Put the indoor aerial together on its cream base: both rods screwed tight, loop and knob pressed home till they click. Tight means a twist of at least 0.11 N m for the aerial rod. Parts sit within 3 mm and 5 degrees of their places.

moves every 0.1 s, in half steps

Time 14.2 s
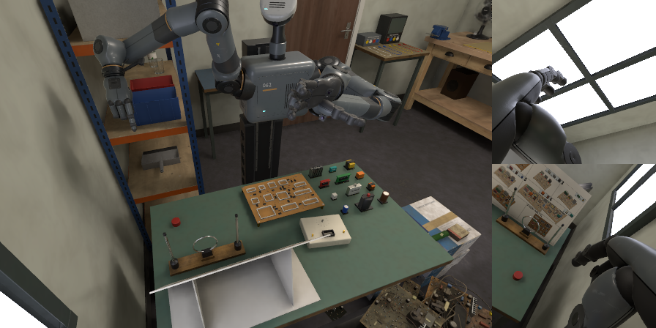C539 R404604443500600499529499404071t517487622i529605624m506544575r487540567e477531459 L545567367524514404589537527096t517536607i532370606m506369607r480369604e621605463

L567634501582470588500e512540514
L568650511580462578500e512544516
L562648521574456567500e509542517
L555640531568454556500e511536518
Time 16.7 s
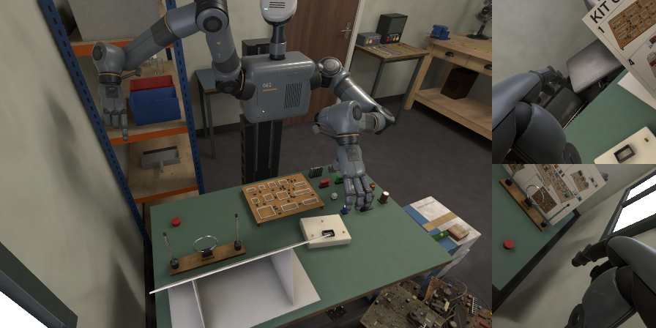C539 R393610438472596500540511409071t517487622i529605624m506544575r487540567e476530460 L570637392500600500487500599096t517536607i532370606m506369607r480369604e628626474

R449522476507480546500e500496506
R448520474511476550500e500496506
R446516473514476553500e500496506
R445512472517474556500e502496507
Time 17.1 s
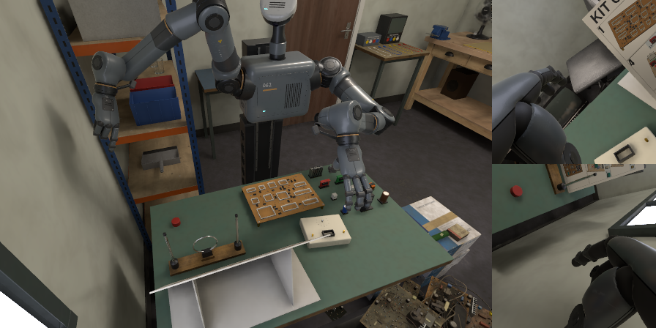C539 R380614432439579499546535419071t517487622i529605624m506544575r487540567e476530461 L570637392500600500487500599096t517536607i532370606m506369607r480369604e628626474

R448504471521474557500e500496508
R451498474527474557500e502494510
R456490477533474559500e502494510
R463484478537476558500e502494510
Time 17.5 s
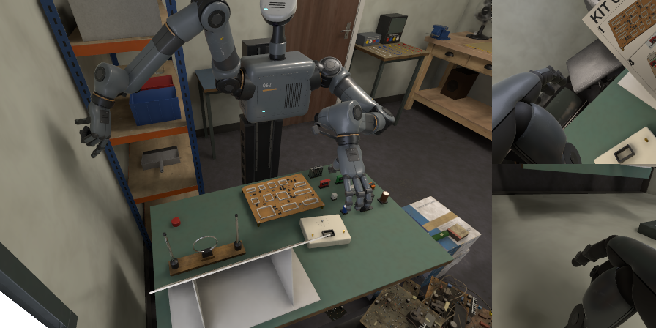C539 R368612427411546498538570439071t517487622i529605624m506544575r487540567e476529462 L570637392500600500487500599096t517536607i532370606m506369607r480369604e628626474

R474478481542480555500e502494510
R482472484546482550500e501494511
R491464486552482547500e501494511
R501456487555486544500e505494510
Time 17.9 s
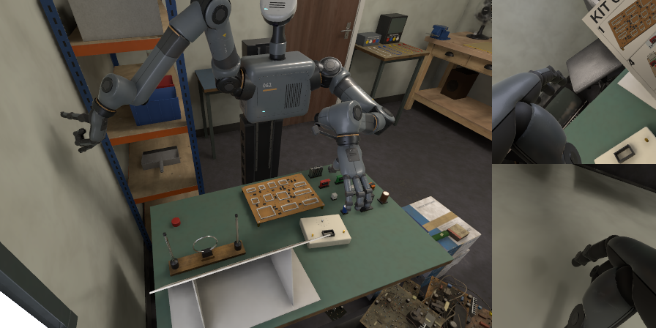C539 R364604423401512495513596473071t517487622i529605624m506544575r487540567e476528464 L570637392500600500487500599096t517536607i532370606m506369607r480369604e628626474

R509444484554490541500e506494508
R516434482553494540500e510496507
R523422478551496539500e513498504
R531408472547500540500e517498502
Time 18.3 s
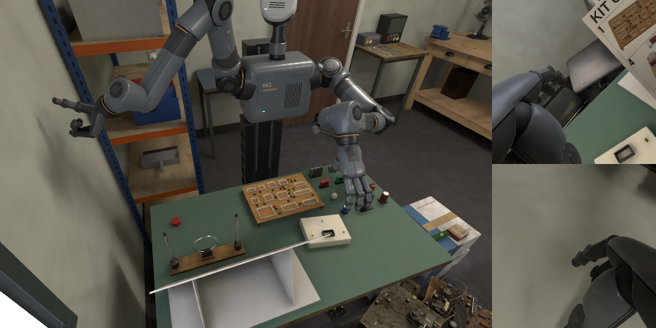C539 R368588418402485490484598512071t517487622i529605624m506544575r487540567e478527466 L570637392500600500487500599096t517536607i532370606m506369607r480369604e628626474

R537396468542502540500e520498499
R542388465537504542500e524500497
R549388464529508542500e524502495
R556392465523508540500e524504495
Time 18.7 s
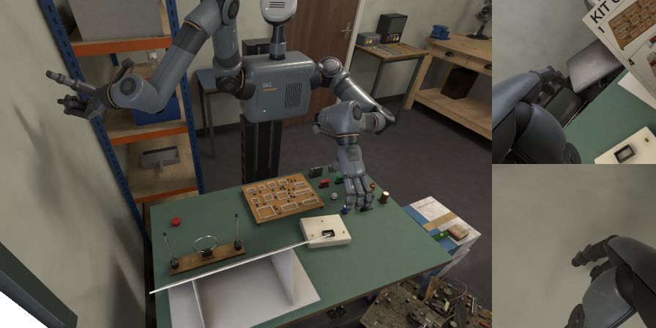C539 R379563411410459487457582537071t517487622i529605624m506544575r487540567e482526466 L570637392500600500487500599096t517536607i532370606m506369607r480369604e628626474

R558402469519508536500e522504496
R558414474516510533500e521504495
R554426482513508528500e518504495
R547442486510508522500e515502498
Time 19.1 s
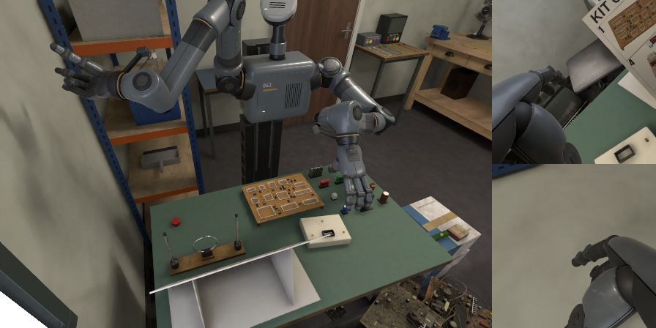C539 R391544406420442486444566549071t517487622i529605624m506544575r487540567e487527466 L571637392500600500487500599096t517536607i532370606m506369607r480369604e628626474

R539456490505506518500e511502497
R528468493502504513500e508502497
R517480496502504507500e506502497
R506492500502502504500
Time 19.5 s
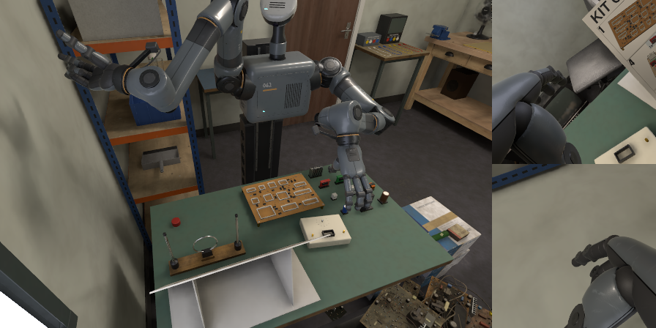C539 R397538405424436488440561553071t517487622i529605624m506544575r487540567e489527466 L571637392500600500487500599096t517536607i532370606m506369607r480369604e628626474

hold
hold
hold
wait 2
R494502503500502500500
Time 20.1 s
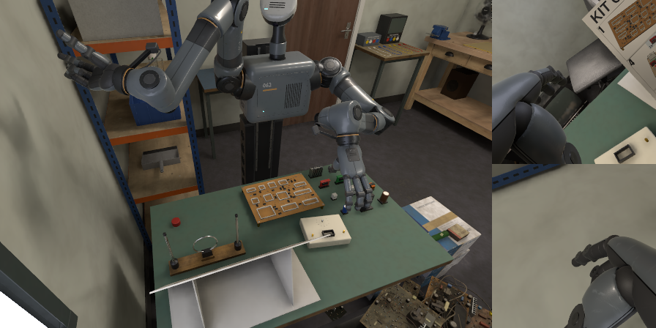C539 R397538405425436488440560553071t517487622i529605624m506544575r487540567e489527465 L570637392500600500487500599096t517536607i532370606m506369607r480369604e628626474

R487502505500504503500
R479504508502504507500
R472506510503506508500
R465506514505508510500
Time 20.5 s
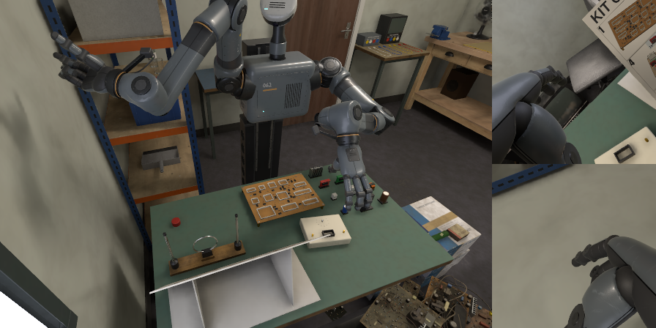C539 R392538407427432490439556556071t517487622i529605624m506544575r487540567e488529462 L570637392500600500487500599096t517536607i532370606m506369607r480369604e628626474

R461504519505510513500e496518469
R457504523506512514500e495524463
R455504526508512518500e492526461
R451504531509512519500e487530458
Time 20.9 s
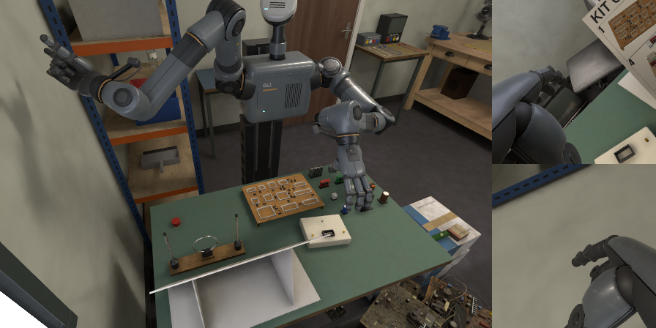C539 R383539412435424492439545565071t517487622i529605624m506544575r487540567e486533455 L571637392500600500487500599096t517536607i532370606m506369607r480369604e628626474

R448506537511514521500e486536455
R448508542510514522500e483542453
R453506546511512524500e482544454
R454502550514512526500e481550453
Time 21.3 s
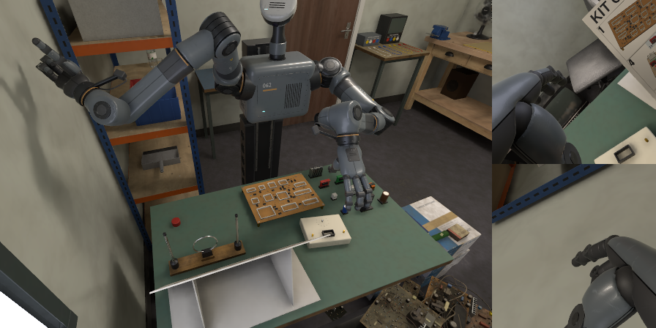C539 R372540421449415491439529574071t517487622i529605624m506544575r487540567e482542445 L570637392500600500487500599096t517536607i532370606m506369607r480369604e628626474

R456498555516512528500e476556452
R460492559517512529500e472562453
R466484558518510530500e471566458
R475474558521508533500e468570461
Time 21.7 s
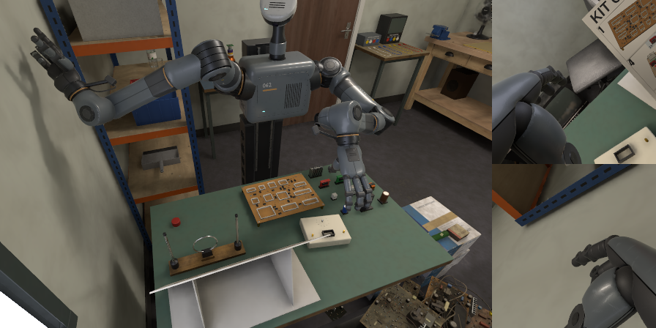C539 R365537433468407482442504581071t517487622i529605624m506544575r487540567e476556435 L570637392500600500487500599096t517536607i532370606m506369607r480369604e628626474

R484464553524506533500e466572466
R494452548526506534500e462576471
R505444539530504535500e459580477
R516438528534500537500e457584482
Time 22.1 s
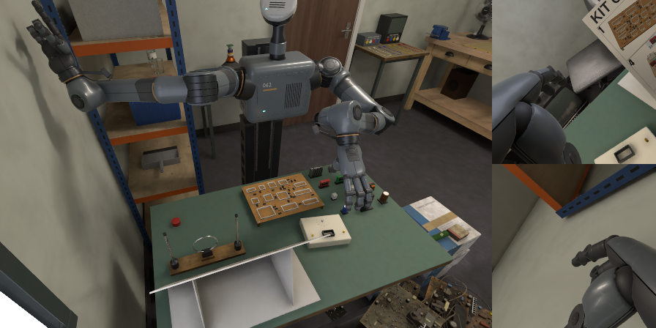C539 R365526442492408462448471580071t517487622i529605624m506544575r487540567e468572428 L570637392500600500487500599096t517536607i532370606m506369607r480369604e628626474

R526436516536500535500e453586490
R537436501537498534500e450582498
R546438491540496531500e452582505
R556444480541494529500e450582511
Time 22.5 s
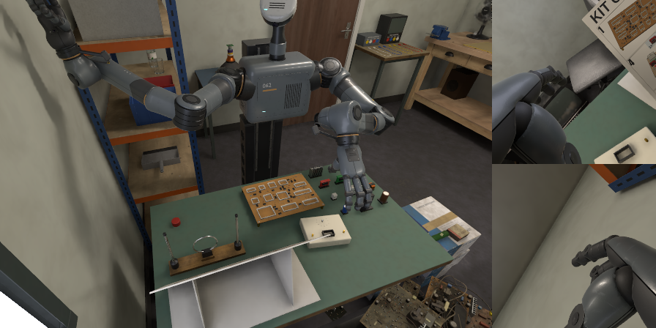C539 R375513440515424436458437565071t517487622i529605624m506544575r487540567e457591427 L570637392500600500487500599096t517536607i532370606m506369607r480369604e628626474

R564452471542492528500e446580521
R569464465542490525500e443576530
R573474461541488523500e447572535
R578482455541486521500e445564542
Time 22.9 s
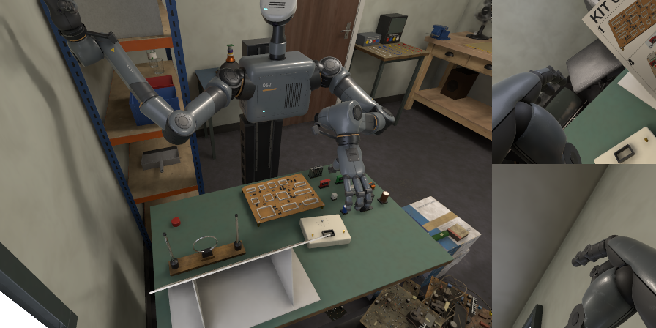C539 R392507431533453418469413538071t517487622i529605624m506544575r487540567e445608433 L570637392500600500487500599096t517536607i532370606m506369607r480369604e628626474

R585492448543484518500e446560548
R589504440546484515500e446554554
R590516430547484513500e446546559
R590530425547486510500e449538562
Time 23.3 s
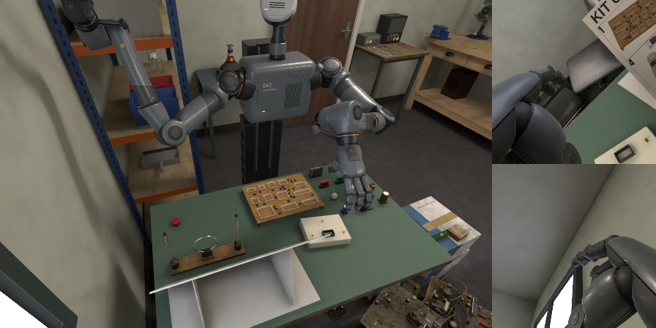C539 R412510416546487412476403502071t517487622i529605624m506544575r487540567e434620445 L570637392500600500487500599096t517536607i532370606m506369607r480369604e628626474

R589546419550486507500e452534565
R586560416551486506500e455526565
R582576415553488504500e457520569
R577590418552490502500e461512567
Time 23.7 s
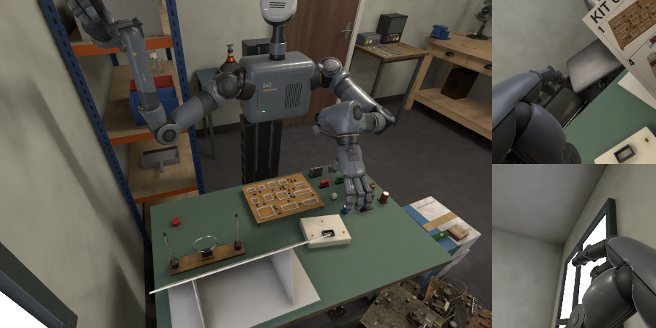C539 R431526397554523419481409462071t517487622i529605624m506544575r487540567e424626459 L570637392500600500487500599096t517536607i532370606m506369607r480369604e628626474

R571600424552492499500e465506563
R565610432551494497500e468500560
R558620439552496496500e469496561
R550624448551498495500e473490557
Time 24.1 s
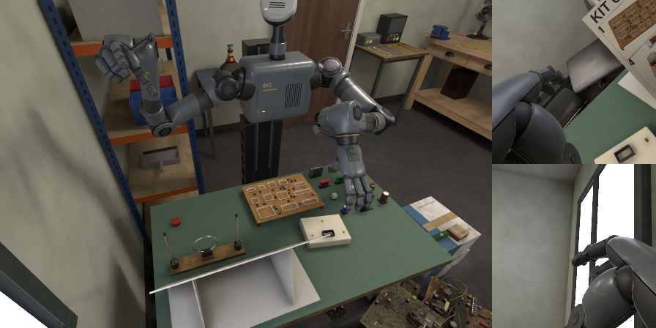C539 R445552383558550436481431430071t517487622i529605624m506544575r487540567e417626473 L570637392500600500487500599096t517536607i532370606m506369607r480369604e628626474

R543628458548500495500e477488552
R537628468548502495500e478486548
R531628477546502493500e481482545
R526622486544504494500e482480543
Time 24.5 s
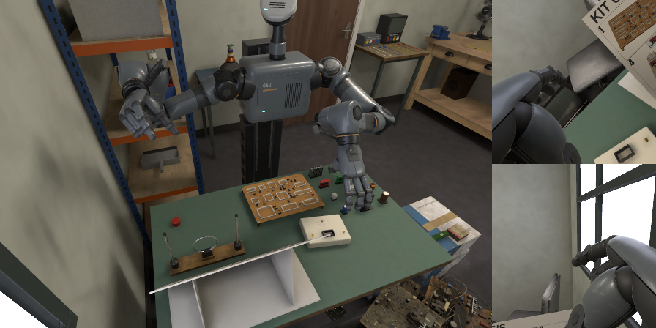C539 R453581377561566456478461411071t517487622i529605624m506544575r487540567e412624484 L570637392500600500487500599096t517536607i532370606m506369607r480369604e628626474

R519616493539506495500e485480538
R516610501537506495500e488482535
R513604506534506495500e491484527
R509592511531506496500e491484527
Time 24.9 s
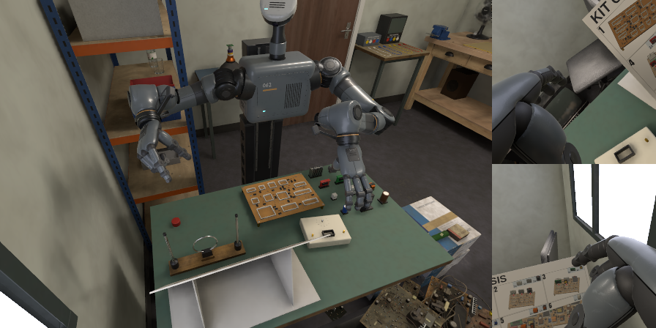C539 R456603378562573470473484405071t517487622i529605624m506544575r487540567e409620491 L570637392500600500487500599096t517536607i532370606m506369607r480369604e628626474

R508582512528508496500e493480520
R506572514524506497500e494484519
R504560514521506498500e495488514
R502550513518506498500e496492513
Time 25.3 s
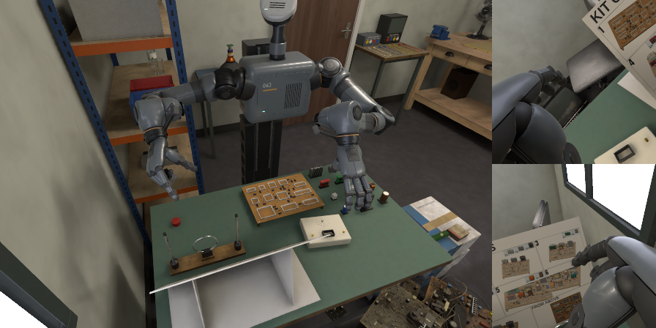C539 R457621381563576482467505406071t517487622i529605624m506544575r487540567e408617496 L570637392500600500487500599096t517536607i532370606m506369607r480369604e628626474

R502540510513504498500e498492509
R500528508508502500500e498492509
R500514506
R500506503
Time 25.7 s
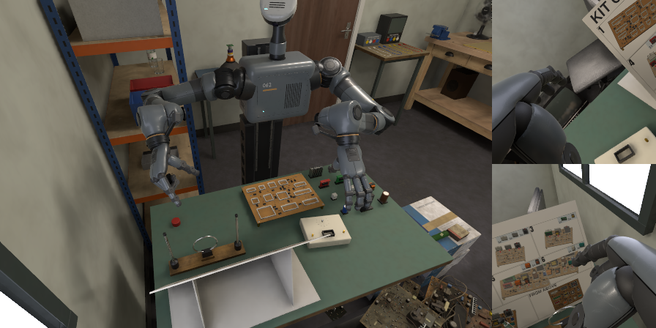C539 R457626383563576485466510407071t517487622i529605624m506544575r487540567e408615497 L570637392500600500487500599096t517536607i532370606m506369607r480369604e628626474

hold
hold
R513520506504520504500t500502500i499496501 L500522500t500498501i500502501m500502501r500502502
R530544514509540508500t500507502i499488502 L500548500t500495504i499505505m500505505r501505504
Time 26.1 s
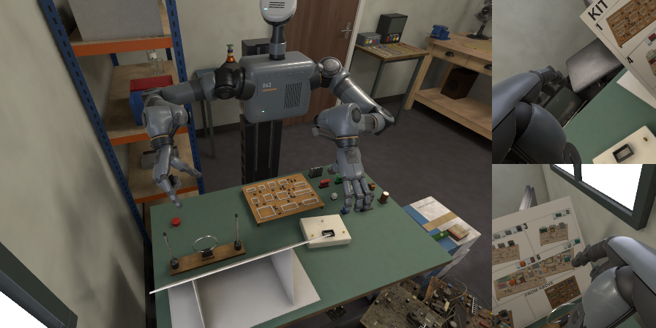C539 R459630384560578481456512411069t517488622i529602624m506544575r487540567e407615498 L570641392500600500487500599096t517535607i532371607m506370608r480370605e628627474

R551572524509556511500t500512502i498484501 L501574501r501505504
R565588529509564514500t500513501i499487500 L501586501t500499500i500502502m500502502r500504503
R555570523505550510500i499489500 L500568500t500494504i500503502m500502501
R530542511503532506500i499488500 L501540499t500499501i500502501
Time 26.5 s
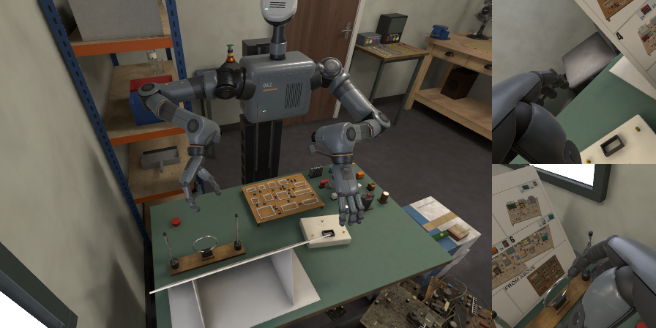C539 R469644388544583466427511432046t517502625i527586625m506544575r487540567e407609492 L571655392500600500487500599096t517532610i531375611m506374612r480375609e628634479

R519532509503522503500t500505499i499489500 L500526500t500497502i500504502m500502501
R519528509503520503500t500511500i500495500 L499524501t500501499i500501500m500501501
R526528510503518503500t500512500i500497500e510446447 L499522501t500501499i500499500e505504507
R525530509504520504500t500510500 L501524501
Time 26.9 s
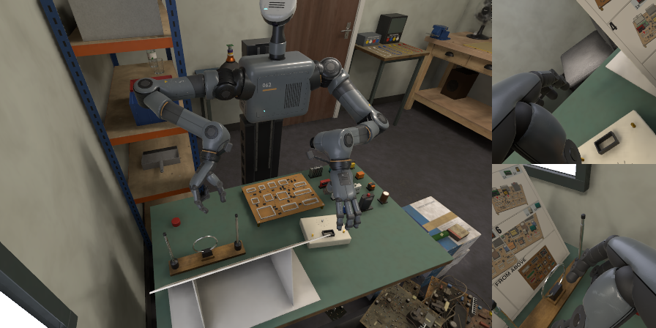C539 R474652390535585460416510447030t517513624i526576625m506544575r487540567e408600482 L570661392500600500487500599096t517530611i531376612m506375613r480375609e628635480

R520530507504520504500t500502500i499493499r500500499e516470447 L503524500
R517544505504524504500t500497500i500499500e517556448 L500528500e500504503
R524568503504528504500t500502500i500501500e528626445 L499532499e500510508
R533578500504526504500t500512498i499491498m500500499e544644448 L499530499
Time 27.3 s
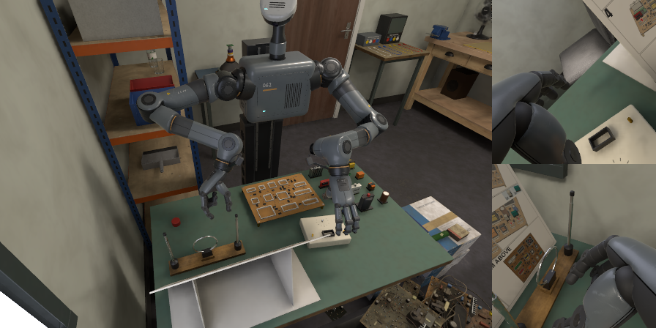C539 R478663391525587457407509464027t517515624i526574625m506544575r487540566e413609470 L570667392500600500487500599096t517531611i531376612m506375613r480375609e628637481

R529572494504518504500t500501500i500501500
R518558492503510503500t499500500m500500501r500500501 L501504501
R507528495t500497500m500500501
R501508501
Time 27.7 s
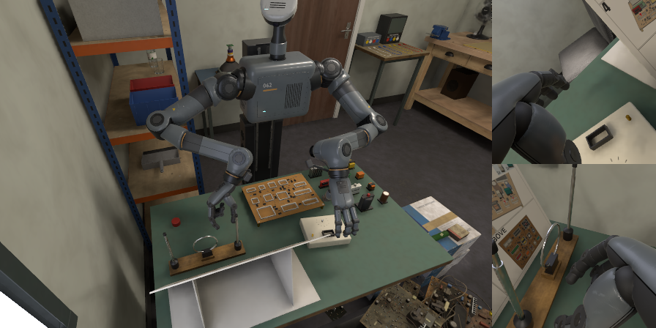C539 R481673389520588456405507471025t517518623i526574625m506544575r487540567e420625465 L570669392500600500487500599096t517531611i531376612m506375613r480375609e628638482

Ri500501500
hold
R503504497t500503500i500497500 L503508500t500499503i499505504m500504503r500503503
R514520491t500504500m500500499r500500499 L507532507t500491506i499511507m500510507r501508507
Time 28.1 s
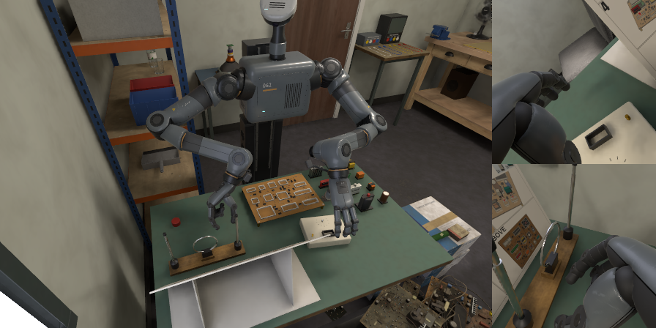C539 R482674389520588457405508471023t517519623i526573625m506544575r487540567e420625465 L571670392500600500487500599096t517530613i531379614m506378615r480377611e628638482

R523536486t500500501i500500501m500501500 L509556514t500488507i498514509m500512508r501511508
R528544484t500500501i500499500m500500501 L511570515i499513508m500512508r501512508
R527544482t500506500i499493499m500500499r500500499 L511572512t500495503i499510505m500511505r501512506
R526538475t500502500i500499500m500499500r500500501 L506566508m500505503r501505503
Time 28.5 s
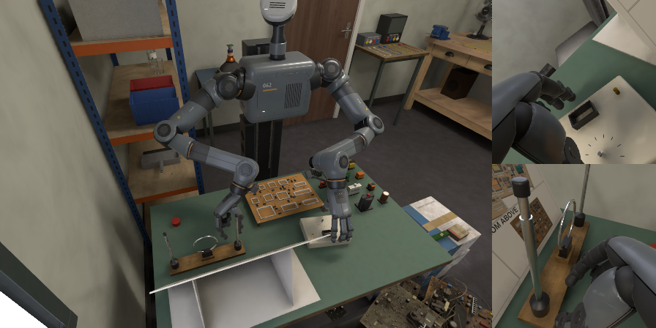C539 R488683385520588457405507470018t517522624i526569625m506544574r487540566e426633462 L573685395500600500487500599096t517518620i529394623m506393624r482392620e629643488

R524528470i500501500r500500501e530518476 L500550503t500498501m500504501r500505502
R521520468m500500501 L499528501500498500500t500497501i500498499m500499500
R516514471 L500512503t500496502m500501500r500504500
R509506484 Lt500493502i500503501m500501500r500501500
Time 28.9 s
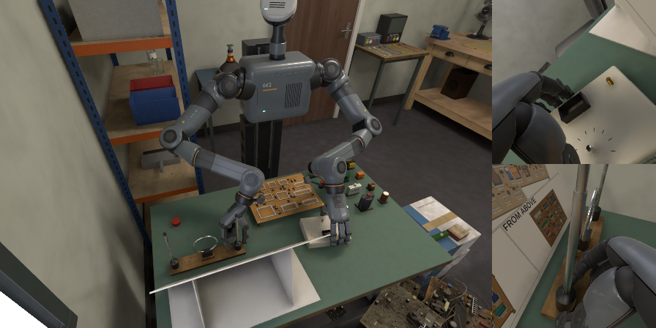C539 R492687378520588457405507470020t517521624i526571625m506544575r487540567e432636457 L573689395500600499487501599096t517518620i529391622m506392624r482393620e628645489

Lt501489503i499507503m500504501r500502501
Lt501486503i499509503m500505501r500504501
L507504501t500489503i499510503r500501501
L524506503i499511503m500506501r500502501
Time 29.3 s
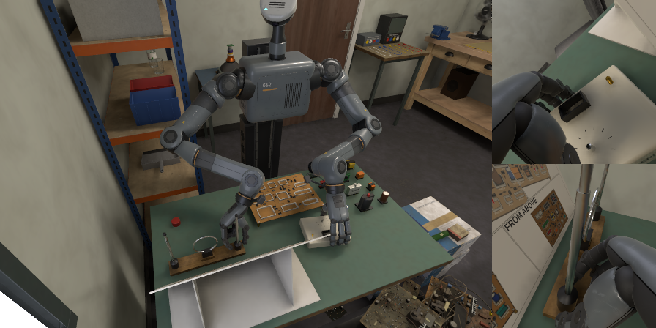C539 R492687379520588456405507470020t517521624i526571625m506544575r487540567e432637457 L573689395500600499487501599096t518515621i529391622m506392624r482392620e628645490

L544506505e526490519
L560506508t497490502r500504501e534486522
R506498500 L568506508
L566506508t493490502
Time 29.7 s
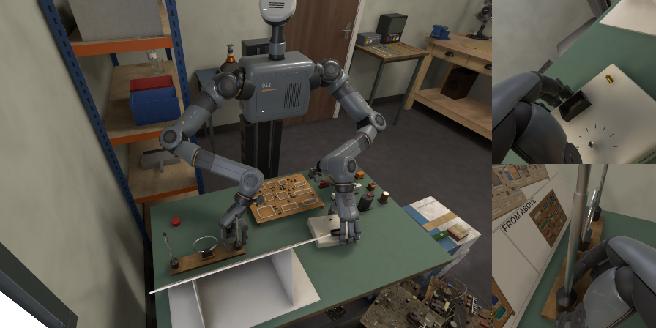C539 R491687378520588456405508471020t517521624i526572625m506544575r487540567e432637457 L582689396500600500487500599096t521515621i529391622m506392624r482393621e633643493

L551506506
L529506504
hold
R500500500 L508506500
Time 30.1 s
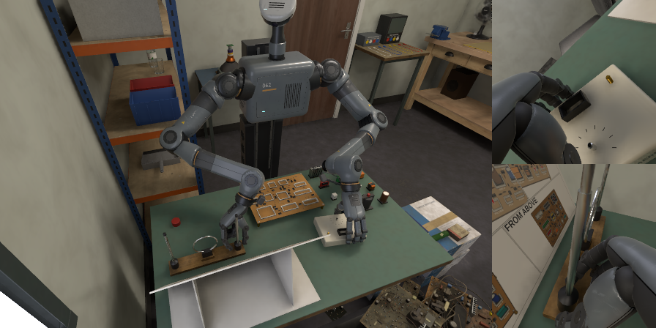C539 R492687378521588456405508470020t517521624i526572625m506544575r487540567e432637457 L586689397500600500487500599096t519515621i529391622m506392624r482393621e636642496

hold
Rt500505500i500496500 Lt496494502i500507503m500504501r500502500
R504500498t500506500i499491500 L507504501t499499500i500502500m500501500r500501500
Rt500506500i499490500 L509502502t500499500i500499500m500499500r500499500
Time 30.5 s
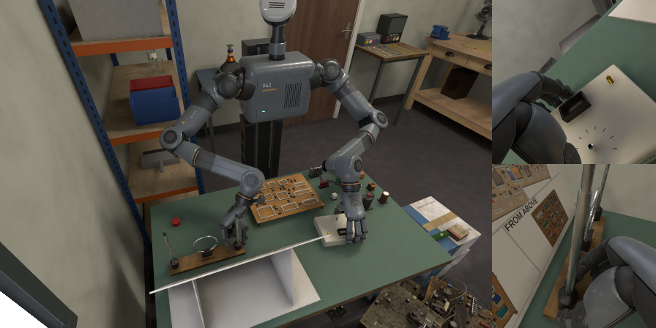C539 R492687378521588456405508470012t517526624i525566625m506544575r487540567e432637457 L587689397500600500487500599096t519517620i529391622m506392624r482393620e636642496

Rt500505500i499495500 L509500502t500500499i500498499m500498499r500498499
R501500501500502500500t500501499 L507498501t499501499i500498499m500498499r500497499
Rt501508498i499491497m500500498r500500498 Lt499503498i500499498m500497498r500497498
R501498499t502515496i499484494m500500497r500500497 L500488500t499507497i501494495m500492495r499492495
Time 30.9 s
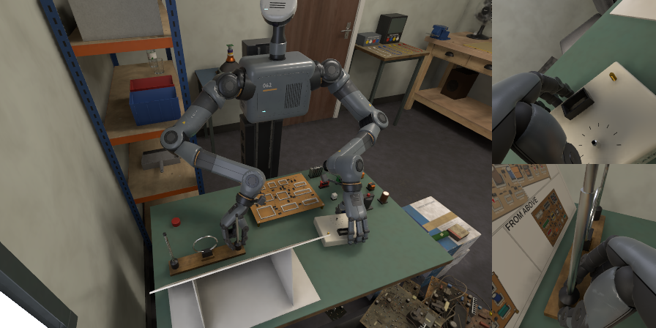C539 R492687378520588456405507471009t516528623i525563625m506544574r487540566e432637457 L588689397500600500486500599096t519519619i530388620m506389622r482389619e636642496

R501492499t502518494i498480492m500500497r500500497 L500462500t499506497i501494496m500492495
R500480500i499482493m500500497r500500497 L508440497499500504500t499504498i500496498
R500460503500498500500t504519494i499481493m500500497r500500497 L535428486499502516500r500498499
R502438507500494500500m500500497r500500497e484472497 L567436477501502525500
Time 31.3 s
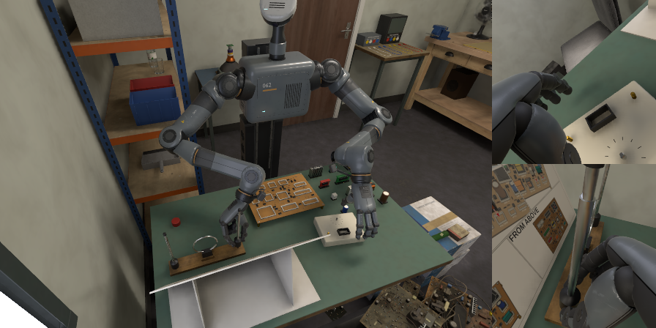C539 R492681379521588457405508470008t515529623i525562624m506544570r487540562e432636457 L592676395492600500487499599096t518524616i530383617m506382618r481383615e639638496

R515418516500482500500t505518495m500500497r500500497e476460497 L599462474502502534500
R535414524500470500500 L618486483501502541500t499500500
R569442528500460500500m500500497r500501497 L621498512501502541500
R600472526500454500500 L607498537499500537500
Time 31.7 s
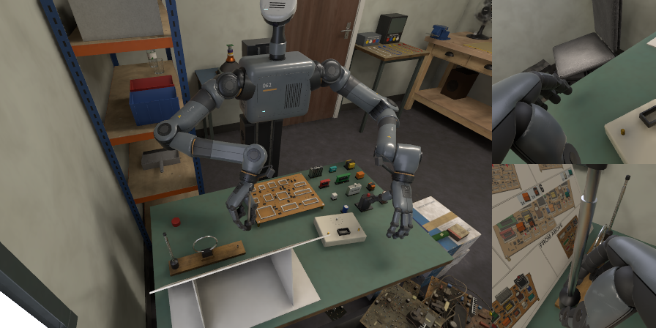C539 R503667384530588463415507448008t515529623i525562624m506544567r487541558e428630455 L616673394465593502490495599096t517524616i530383617m506382618r481382615e647632505

R614490523500452500500m500500497e534510469 L580500540500500530500e527480554
R617498520500452500500r500501499e538510467 L551500530501500523500
R616502518500452497500e542512468 L522500514501500511500
R616500518500452497500m500501499r500501499e547514469
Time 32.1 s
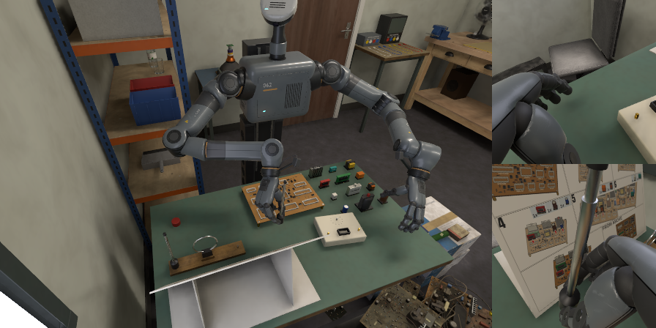C539 R529666389541588476439507421008t515528623i525562624m506544564r487542557e437632448 L625673400452588501491494599096t517524616i530383617m506382618r481382615e651629514

R614500520500452497500e549512469
R617500520500452497500e554508468 L500500500
R619500521501452499500e556506467
R620498520501452499500e561502469
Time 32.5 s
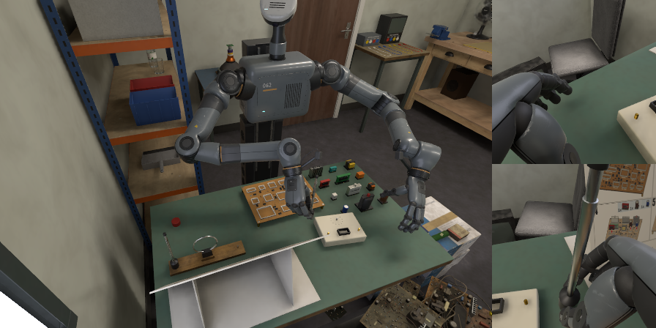C539 R555666394547588493471508405008t515528623i525562624m506545564r486543556e449634441 L625673400452588501491493599096t517524616i530383617m506382618r481382615e651629513

R617500520500452497500e565500470
R615500516500454497500t506519495e565498473
R612506510500456497500e571496475
R605514500500460497500e571492478
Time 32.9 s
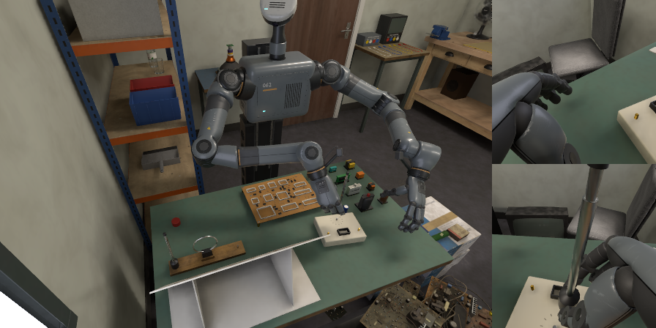C539 R577666397547588507501507400009t516528623i525562625m506545564r486543556e465634435 L625673400452588501491493599096t517524616i530383617m506382618r481382615e651629513

R588524486501468499500
R572530474501476499500
R551532468500486497500
R531528472500492497500
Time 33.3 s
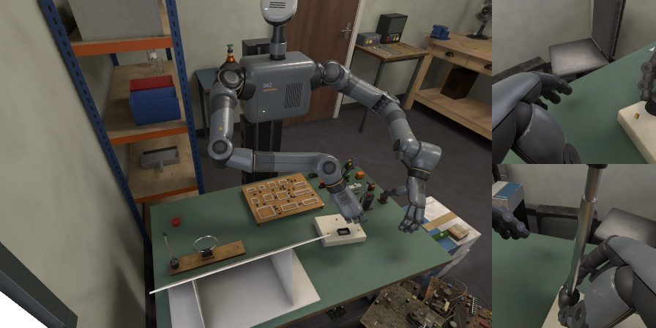C539 R594673392544588516521508402009t516528623i525562625m506545564r486543556e478633432 L625673400452588501491493599096t517524616i530383617m506382618r481382615e651629513

R513516482
hold
hold
hold
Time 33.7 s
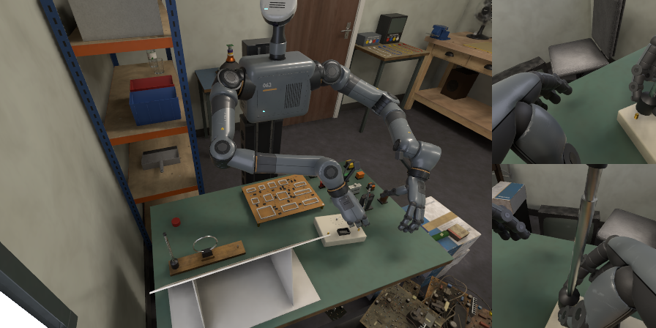C539 R595674391545588517522508403009t516528623i525562625m506545564r486543556e480633432 L625673400452588501491493599096t517524616i530383617m506382618r481382615e651629513

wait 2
Li500501501m500503501
Lt500497502i500504503m500526502r501513503
Lt500493504i499508505m500558488r504549498
Lt500490505i499510506m500562470r506569475
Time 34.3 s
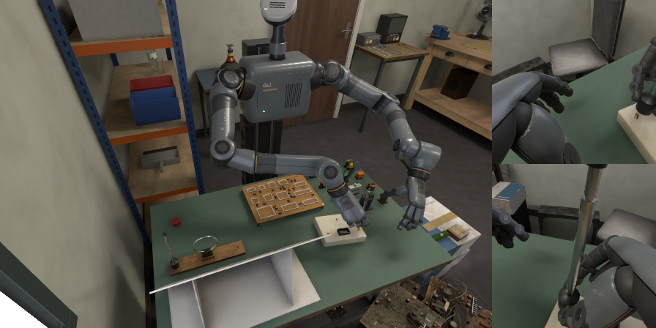C539 R595674391545588517521508403009t516528623i525562625m506545564r486543556e480633432 L625673400452588501491493599096t517521618i530387620m506413619r483403618e651629513

Li499508504m500543458r504557452
Lt500495502m500517474r502527457
Lm500505489
Lm500502494r500500492
